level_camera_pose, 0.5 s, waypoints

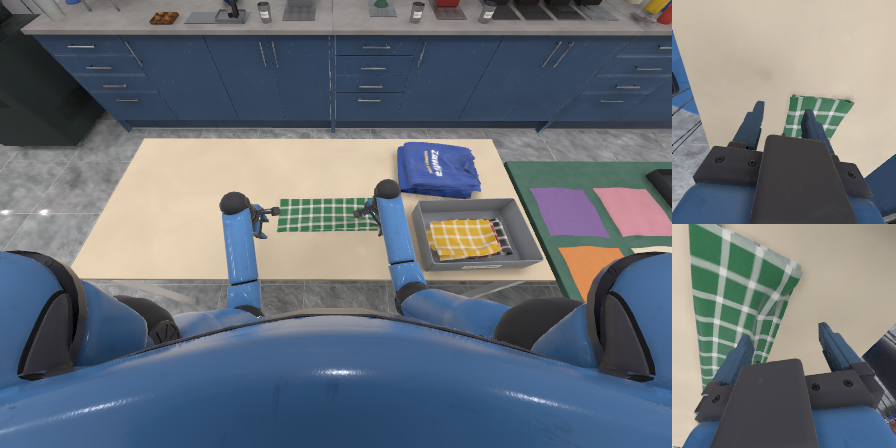R 150 776 418, -2 100 6, 51 6 -86, 94. L -273 752 380, 5 98 17, 0 -17 99, 55. Base. Head 0 62. Camera 863, 0 88 47, 100 0 0
R538694355498600506551506414094 L432688345505598517500483599055 B500500500 E500500

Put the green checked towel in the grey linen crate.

R523696361500600504582503442094 L425683344503598521500479598055
